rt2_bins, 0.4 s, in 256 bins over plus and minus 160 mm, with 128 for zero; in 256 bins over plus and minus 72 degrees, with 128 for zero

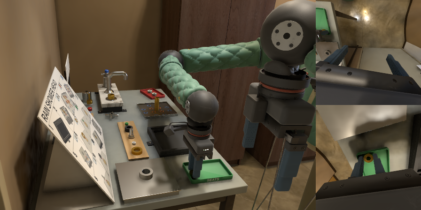R 596 199 28, 0 0 -100, 16 -99 0, 27. L 560 469 252, 0 0 -100, 0 100 0, 110. Base. Camera 784 811 493, -10 -92 -38, -99 9 5

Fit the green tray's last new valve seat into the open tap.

0 128 126 127 128 128 128 158 128 128 128 128 128 128 0 128 128 128
